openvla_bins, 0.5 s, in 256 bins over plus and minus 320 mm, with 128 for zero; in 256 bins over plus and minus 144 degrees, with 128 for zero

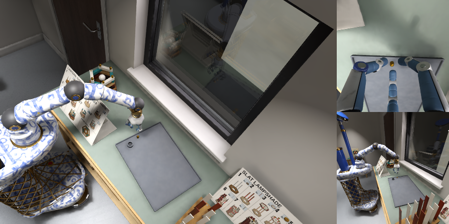R -205 90 1510, -16 53 84, 98 0 19, 28, tips 0 -22 147, 19 11 146, -19 11 146. Base. Camera 1423, 15 -53 -83

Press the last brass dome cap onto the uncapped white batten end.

134 146 133 128 129 128 50 128 128 128 128 128 128 128 128 128 128 128 128
